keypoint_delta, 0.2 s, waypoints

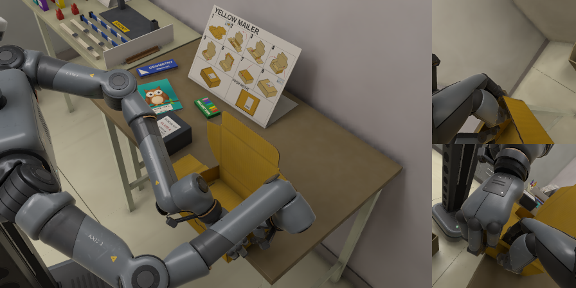R 90 959 583, -4 100 -4, -64 1 77, 15, tips 18 34 122, 25 65 124, 6 67 124, -15 68 121. L 49 967 547, 30 93 22, -59 1 80, 4, tips 17 -34 123, 24 -56 125, 6 -54 124, -13 -41 58. Base. Camera 1833, 0 72 69, 100 0 0

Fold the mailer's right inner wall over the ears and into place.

R509471503508500491489499512t499490502i501507500m500505501r499503500 L500500500502499497497500504t501488496i499508497m500507497r500500499 B500500500
